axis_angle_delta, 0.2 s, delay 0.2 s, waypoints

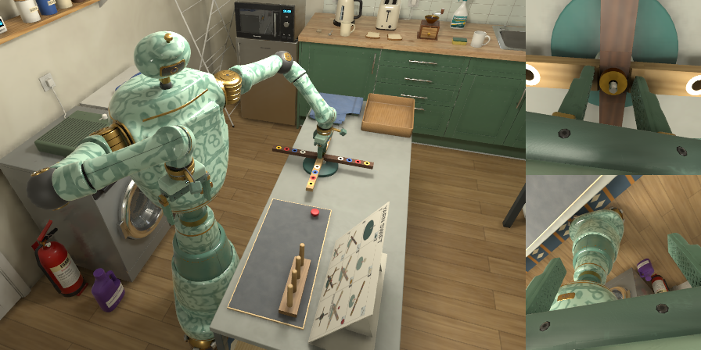R 370 -225 442, 0 0 -100, 0 -100 0, 110. L 222 593 81, -2 1 -100, 26 -97 -1, 41. Base. Camera 994 -567 1127, -54 54 -65, 72 69 -3

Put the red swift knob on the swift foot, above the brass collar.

right position: 0.0 0.1 0.0; rotation: -0.94 -0.26 -0.22 0.1
left position: 0.0 0.0 0.4; rotation: -0.06 0.26 -0.96 0.3; gripper: 5.2
base: 0.0 0.0 0.0
